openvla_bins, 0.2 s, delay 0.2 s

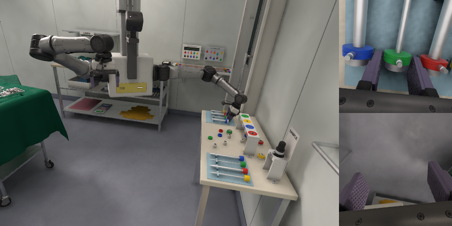R -291 -132 879, -7 90 43, -94 8 -32, 94. L 446 37 1484, -42 79 44, 16 -41 90, 42. Base. Camera 1464, 7 -90 -43

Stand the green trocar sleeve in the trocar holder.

128 128 128 128 128 128 255 128 128 128 127 128 128 0 128 128 128
